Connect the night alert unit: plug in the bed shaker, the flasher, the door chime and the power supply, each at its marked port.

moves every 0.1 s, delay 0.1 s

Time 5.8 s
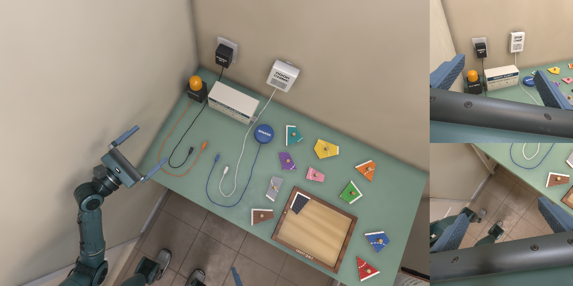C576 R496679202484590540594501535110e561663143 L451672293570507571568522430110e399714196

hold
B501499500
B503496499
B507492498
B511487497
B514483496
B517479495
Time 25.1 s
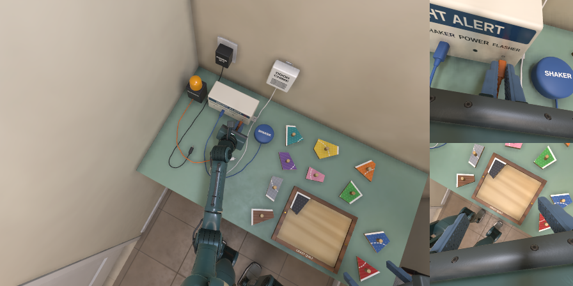C576 R598679209489590542597501524110e656663143 L522751334537559572589499455012e492714220

L505500511
L505500511
L505500512
L505500512
L504500510502499500500
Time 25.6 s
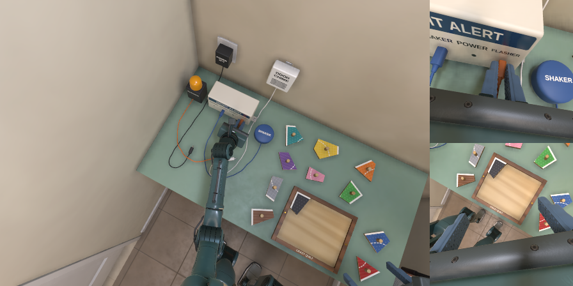C576 R598679209489590542597500524110e656663143 L523751336537560571589499454012e493713222

L503500508
L502500504
L500500501
L500500500
L499500499
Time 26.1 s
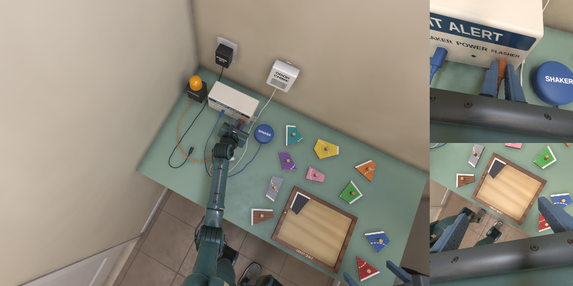C576 R598679210489590542597501524110e656663143 L523751336536559572589500455012e493713222

hold
hold
L499500499500500500513
hold
hold
hold
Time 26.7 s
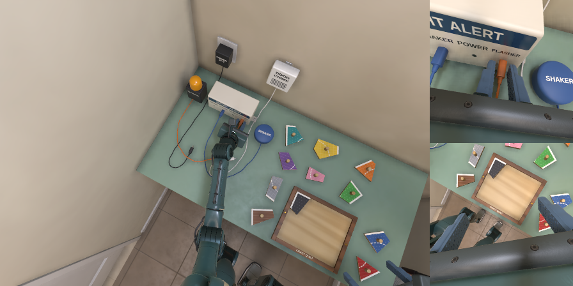C576 R598679210489590542597501524110e656663143 L523751336536559572589500455025e493713222

L500497498
L498492495
L495487490500501500519e493504490
L492481484e489506485
L491483482500505500500
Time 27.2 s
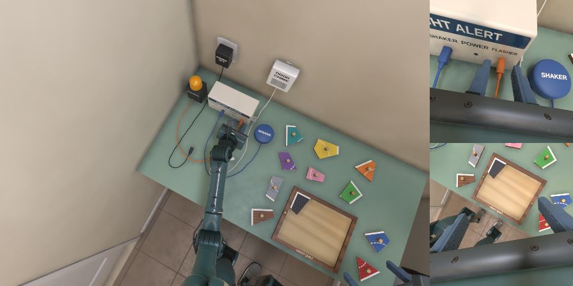C576 R598679210489590542597501524110e656663143 L521747332537559572589500455038e492714219

L494491483500511500500
L495497484500516500500
L494499482499517500500
L493501481499518500500
L493501480500518500500
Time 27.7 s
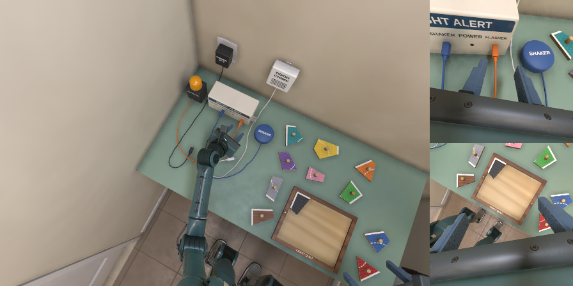C576 R598679210489590542597501524110e656663143 L517743322552560561576500435044e479715215

L493501480500518500500
L493501481499518500500
L492502481499518500500
L491502480499518500500
L492502480500518500500
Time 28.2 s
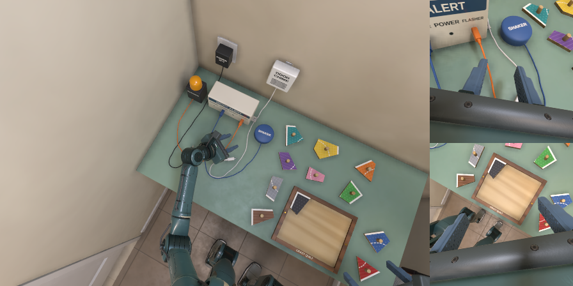C576 R598679210489590542597501524110e656663143 L513744312570560539550499413044e466712215

L492503481500517501500
L490506478499516501500
L487511473499515500500
L486513473500512500500
L490511481500508500500
